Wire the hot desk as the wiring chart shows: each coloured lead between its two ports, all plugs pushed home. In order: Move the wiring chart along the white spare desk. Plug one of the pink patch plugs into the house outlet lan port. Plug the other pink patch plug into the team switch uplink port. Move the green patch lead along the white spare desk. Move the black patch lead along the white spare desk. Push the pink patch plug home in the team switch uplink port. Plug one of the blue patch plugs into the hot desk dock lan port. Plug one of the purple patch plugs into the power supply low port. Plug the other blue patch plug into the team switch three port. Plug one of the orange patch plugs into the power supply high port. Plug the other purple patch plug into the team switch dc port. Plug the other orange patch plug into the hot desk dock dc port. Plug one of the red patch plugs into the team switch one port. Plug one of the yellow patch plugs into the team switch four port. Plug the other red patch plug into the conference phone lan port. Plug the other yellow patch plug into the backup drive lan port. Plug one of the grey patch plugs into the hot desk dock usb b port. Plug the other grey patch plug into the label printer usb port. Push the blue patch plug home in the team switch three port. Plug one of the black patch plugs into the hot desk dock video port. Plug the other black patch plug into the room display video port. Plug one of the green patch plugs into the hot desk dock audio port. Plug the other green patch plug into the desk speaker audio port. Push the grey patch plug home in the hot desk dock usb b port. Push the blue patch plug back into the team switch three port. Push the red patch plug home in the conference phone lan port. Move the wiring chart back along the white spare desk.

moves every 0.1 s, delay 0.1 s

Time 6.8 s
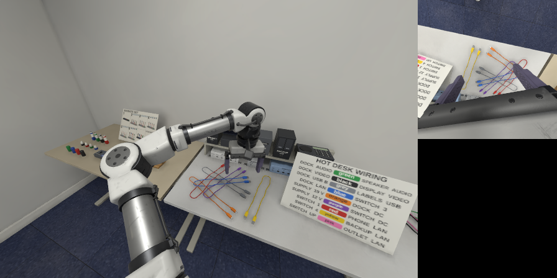C530 R533596350500600500400500495110e452557316 E497530

B532476473
R501501501 B539471468
B545466463
B550463459
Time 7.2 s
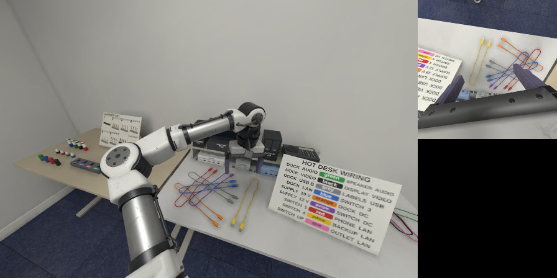C530 R533596350500600500400500495110e452557316 E497530

B553460456
B555459454
R500500500 B555458453
B554458454
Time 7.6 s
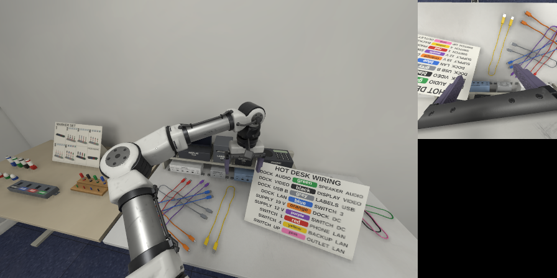C531 R533597350500600500400500495110e452557315 E497530

B552460456
B548464460
B543468464
B537472469
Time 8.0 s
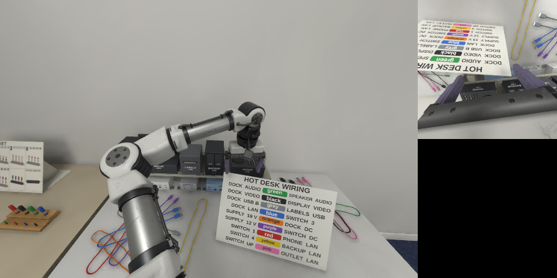C531 R533597350500600500400500495110e451557315 E497530

B531477474
B523484481
B514490488
hold
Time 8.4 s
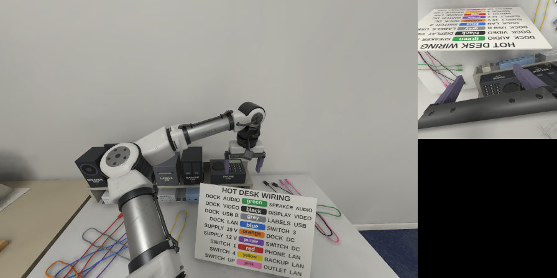C531 R533597350500600500400500495110e451557315 E497530

hold
hold
hold
hold
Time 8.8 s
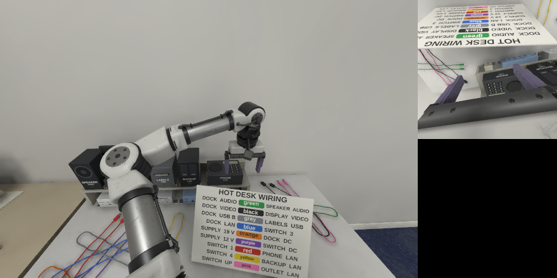C530 R533596350500600500400500495110e452557316 E497530

hold
hold
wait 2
E502509
E506528
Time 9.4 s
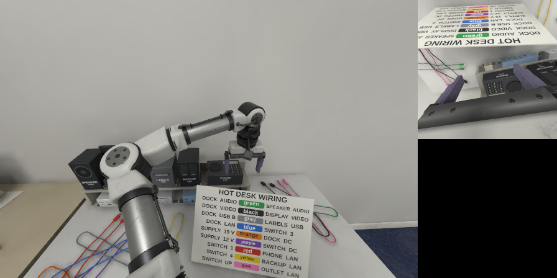C531 R533597350500600500400500495110e452557315 E497530

E510548
E510552
E507538
hold
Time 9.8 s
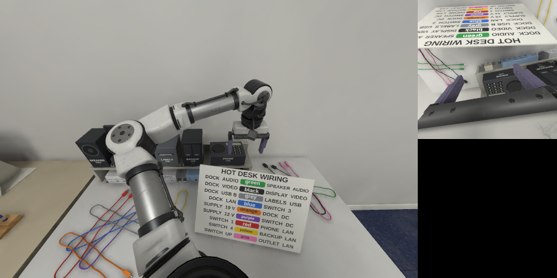C539 R537593350500600500400500498110e454554318 E499539

hold
hold
hold
hold
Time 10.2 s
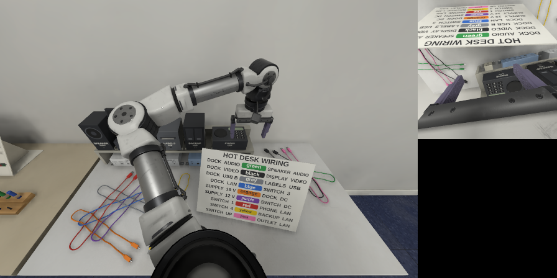C543 R538592351500600500400500499110e455552319 E500543

hold
R502500498500509497460
R504500496499519494460
R505500495498530491460
R507500494497538489460e495523503
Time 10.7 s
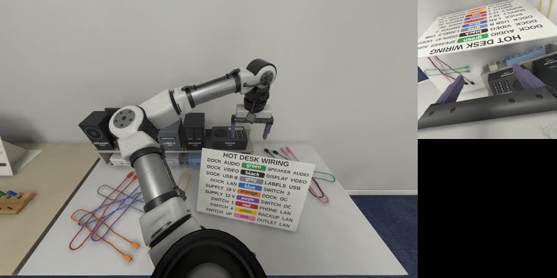C543 R539592349506600499402506517100e454556320 E500543

R508500493495542489460e498513502
R508500492493544489467e504510505
R508500491491544490500e511505508
R508501492490544492500e516493508
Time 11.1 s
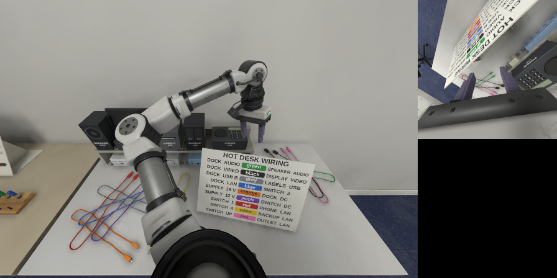C543 R543592346517597482432525569048e454563321 E500543

R508502492489544494500e523483509
R508503493488543496500e528482510
R506507494489539498500e531485511
R504510496491533499500e529490510
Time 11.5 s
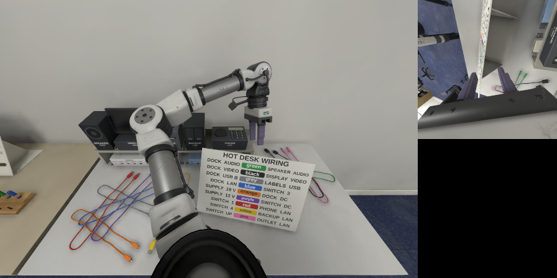C543 R546593343506590457487543589046e463558325 E500543

R502512498493524500500e521493506
R500512499496516500500e514493503
R500508500498508500500e507495501
R500503500
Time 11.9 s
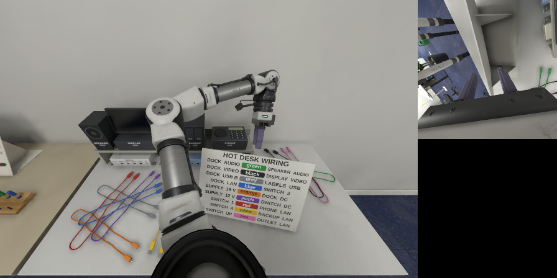C543 R546597342491586449515552584046e472555328 E500543

hold
hold
R498507489
R496514479
R495523476
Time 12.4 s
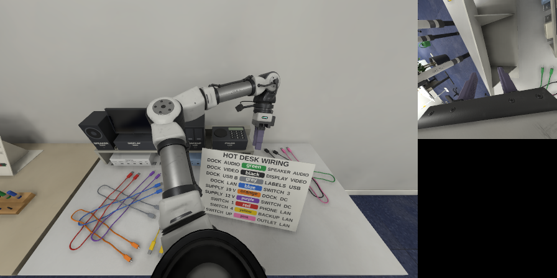C543 R546599341491586449516552584046e472555328 E500543

R496527479500500500478e487509497
R497525484
R498518489
R499510495
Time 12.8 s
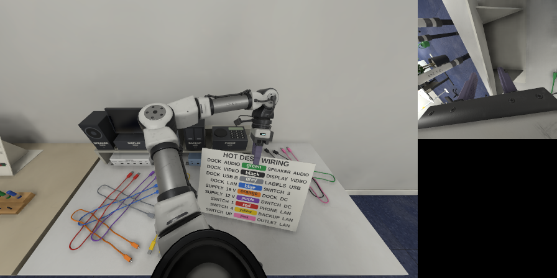C543 R545609332490586449516552584046e466558327 E500543

hold
hold
R500500500500500500476
hold
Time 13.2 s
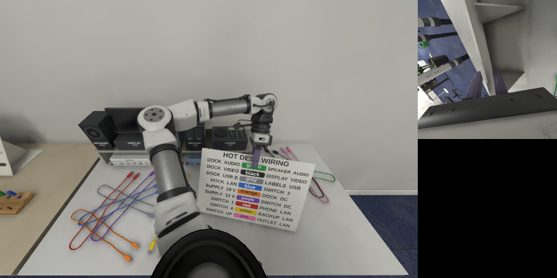C543 R544611330491586449516552584024e466560327 E500543

hold
hold
hold
hold
R500493499
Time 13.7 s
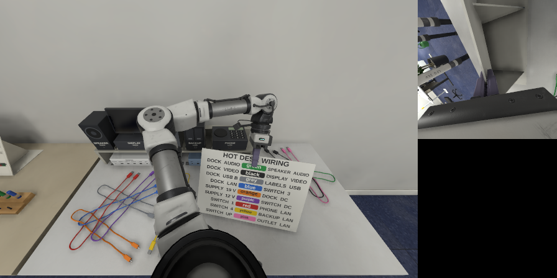C543 R544611330491586450516551584003e465560327 E500543

R501486497500499500500
R502485487500498500500
R504488475499497500500e495490495
R505493467499496500500e493490494
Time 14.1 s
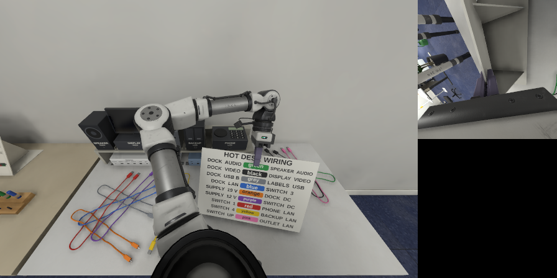C543 R545607327492586450514551585003e465558326 E500543

R506496463499496501500e493492495
R506498461499496501500e494495496
R506499461499496500500e494496496
R505500463499495500500e495496496
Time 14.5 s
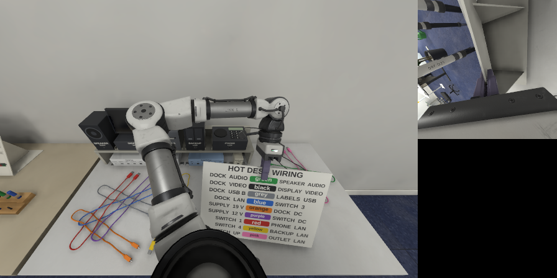C543 R548606311495586449508551586003e462554324 E500543

R505501467499496500500e497495497
R503507477
R502512487499499500500
R501512494
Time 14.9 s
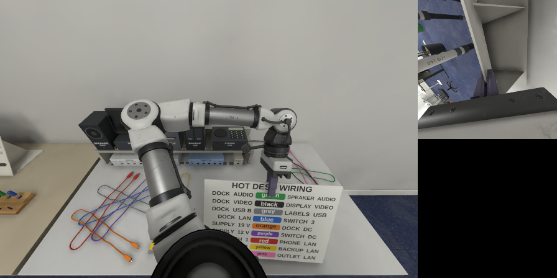C543 R549608299497586449505551586003e460553323 E500543

R501509498
R500505500
hold
hold
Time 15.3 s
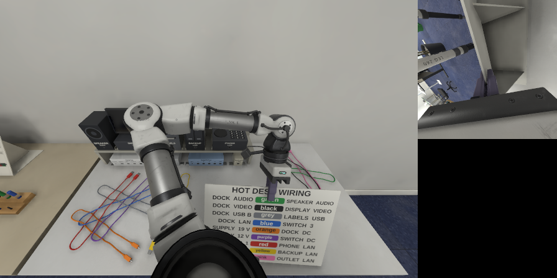C543 R550612298498586449504551586003e461555323 E500543

R500500500500500500537
hold
hold
hold
hold
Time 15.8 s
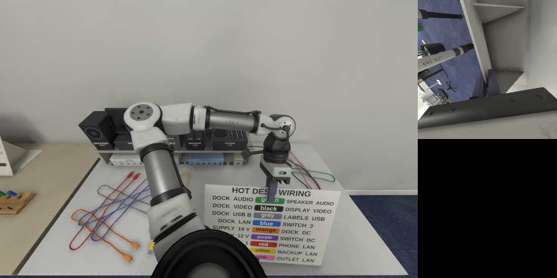C543 R550612298498586449504551586014e461555323 E500543

hold
hold
hold
R500490506
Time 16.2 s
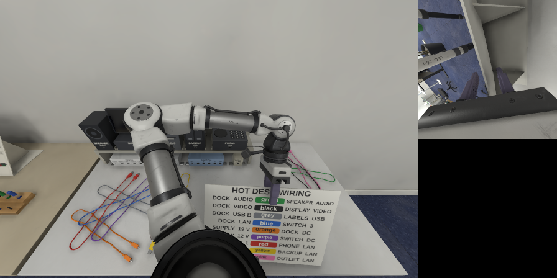C543 R550611298498586449504551586040e461555323 E500543

R500478513e501490497
R499467521500499500500e500488496
R496464526501496500490e496501498
R486475532503488499500e479506490
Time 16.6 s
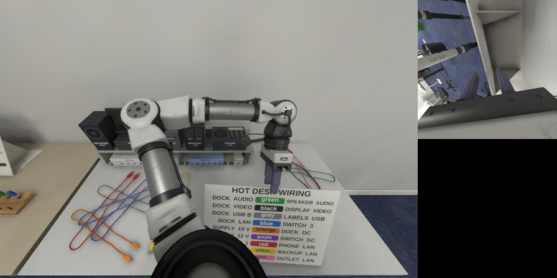C543 R549601305498586449503551586040e461552322 E500543

R474491536506480498500
R467499538508476498500
R466500537508475498500
R468501538508475499500e465495467
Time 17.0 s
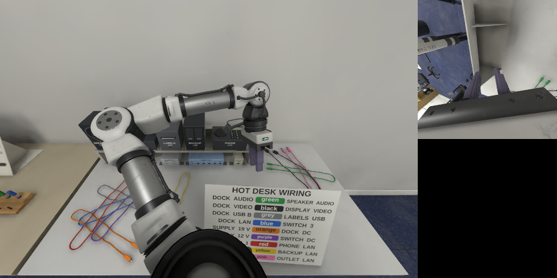C543 R537597322516590461475542587030e444554311 E500543

R468503538509475500500
R469510535509475501500
R472518531509475502500
R478530526509475502500e484498477
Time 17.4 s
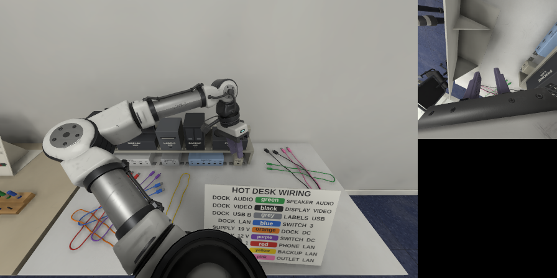C543 R525600335526594478448533579030e435553301 E500543

R482538521508475503500
R484542518508476503500
R484543518508476504500
R484543517507476505500e498496495
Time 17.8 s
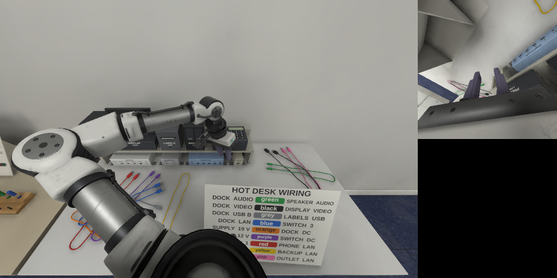C543 R518616344526597499422522558030e429553293 E500543

R485542516507477505500e503493500
R487538515506480505500e504495504
R489532513505483504500e506499508
R492524510504487503500e506500508
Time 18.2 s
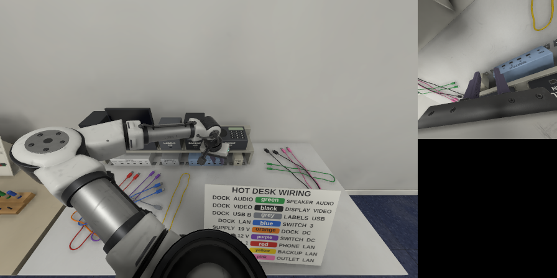C543 R512633350517598514406511532030e429551293 E500543

R494517506502491503500
R497509503501495502500
hold
hold
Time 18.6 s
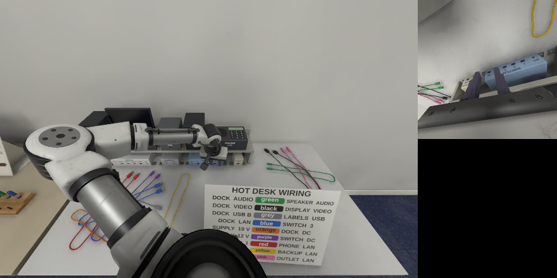C543 R510639353511598519402507521030e431552295 E500543

hold
B500498500
B500493500
B500484500
B500476500
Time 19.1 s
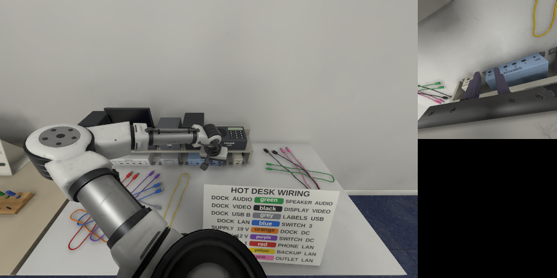C543 R510639353511598519402507521030e431552295 E500543

B501469500
B501464500
B501462500
B501462500
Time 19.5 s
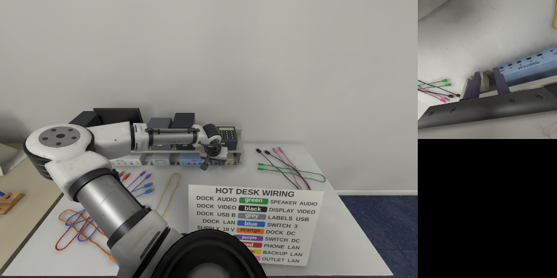C543 R510639353511598519402507521030e429552295 E500543

B501463499
B501466500
B500472500
B500479500
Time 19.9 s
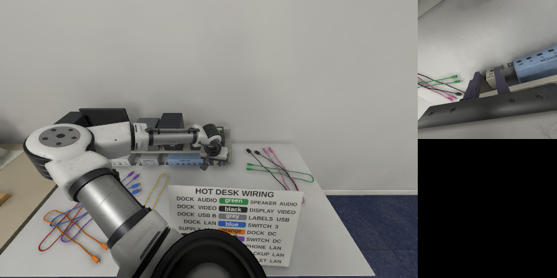C543 R510639353511598519402507521030e429552295 E500543

B500487500
hold
hold
hold
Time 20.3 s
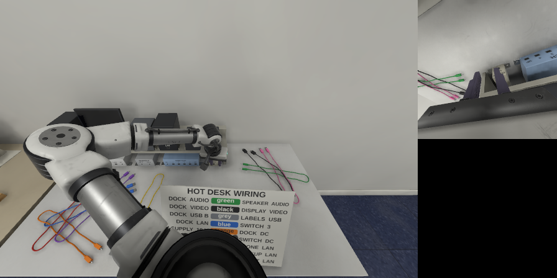C543 R510639353511598519402507521030e431552295 E500543

hold
hold
hold
hold
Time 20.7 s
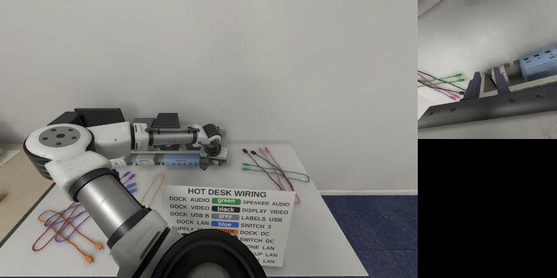C543 R510639353511598519402507521030e431552295 E500543

R500500493501496501500e498505499
R501500485502492502500e496510498
R501500480502489503500e497504498
R501500478502487504500e502496501
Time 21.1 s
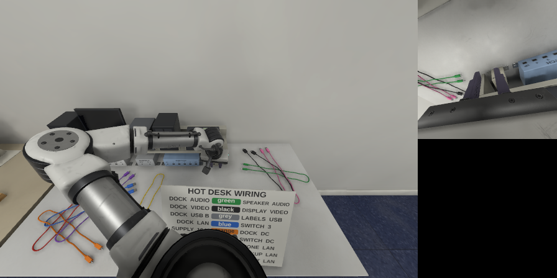C543 R510639348507597522401504511030e430554295 E500543

R501500481502489503500e504491501
R501501486501492502500
R500501493
R500500498500499501500
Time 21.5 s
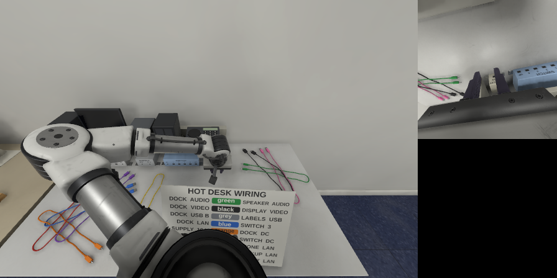C543 R510639342500597524400501499030e431551295 E500543

hold
hold
R510500507500500500496
R522500515
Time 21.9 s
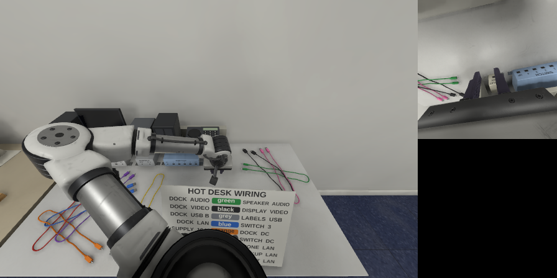C543 R510639342500597525400500499030e431551295 E500543

R536500525499499500500
R545500531e539506543
R550500534500498500500e544506543
R550499535e546508539
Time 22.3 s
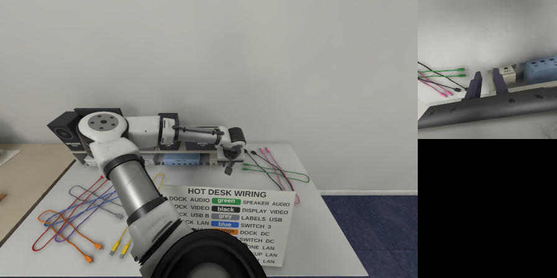C543 R526639353499597523400500498026e442554309 E500543

R550499535501498499500e547510534
R550500535e548510530
R551500535500499500500e550511527
R551499535500499500500e552512524
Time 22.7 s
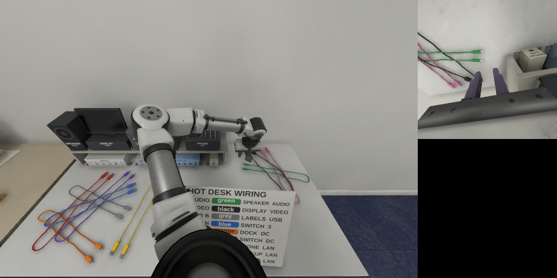C543 R547639368499597524400500495026e462557325 E500543

R551500535501498499500e553513520
R550499536e554512516
R550500536501499500500e556514512
R549502536501499500500e559517509
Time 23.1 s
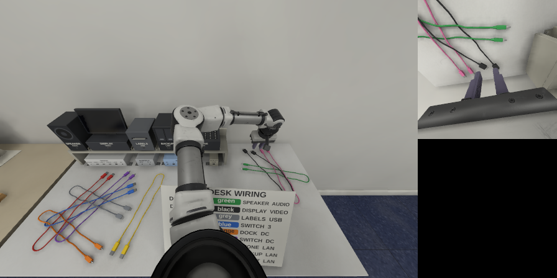C543 R571639385498597523400500493026e491564335 E500543

R548511534501498500500e559521504
R544520532e559525500
R535529526501499499500e552527498
R526532520501499499500e542525495
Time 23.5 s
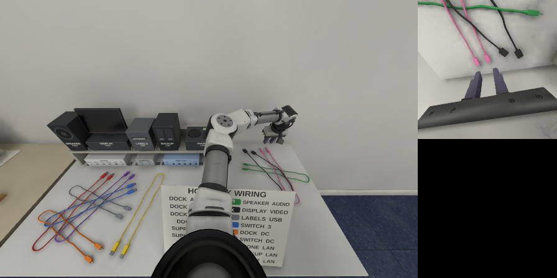C543 R588645396497597523400499491026e510572336 E500543

R517528514
R510522509
R504512505501500500500
hold
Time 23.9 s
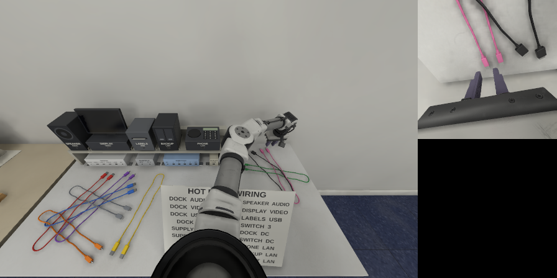C543 R595656401498597523401500490026e525581334 E500543

hold
hold
R501507499500495500500
R502515497500491500500
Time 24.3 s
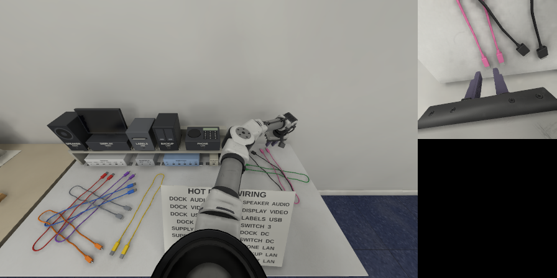C543 R595657401497597524401500487026e526582334 E500543

R502521496500492500500
R501521498500494500500
R501518498500496500500
R500513500
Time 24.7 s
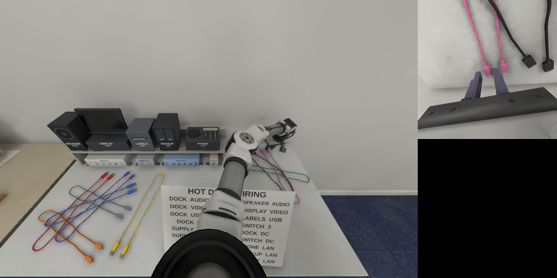C543 R596665400495597523402500478026e529586333 E500543

R499507500
R500502500
hold
hold
R500501500
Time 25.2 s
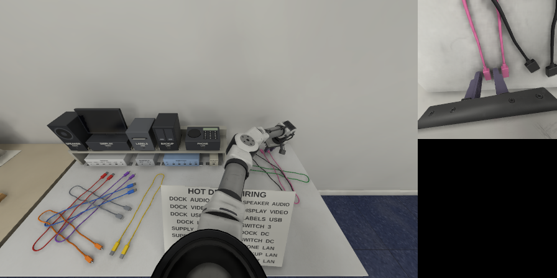C543 R596667400494597523403500478026e530588332 E500543

R500502500
R500502500
hold
hold
R500501500
